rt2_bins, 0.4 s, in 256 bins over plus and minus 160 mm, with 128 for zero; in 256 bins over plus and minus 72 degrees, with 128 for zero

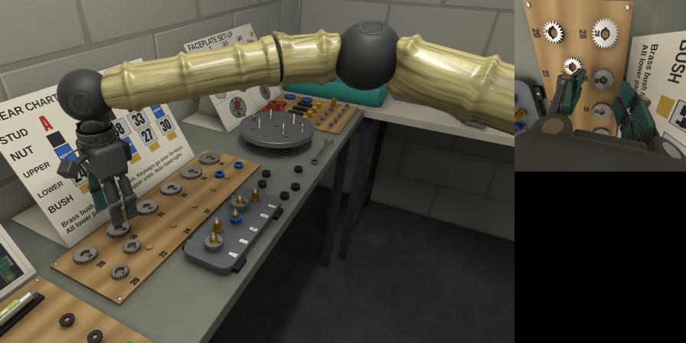R 921 124 66, -2 0 -100, 100 -9 -2, 58. Camera 356 402 509, 51 -67 -53, -79 -61 1

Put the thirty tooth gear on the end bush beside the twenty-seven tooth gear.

0 131 129 113 128 128 121 124
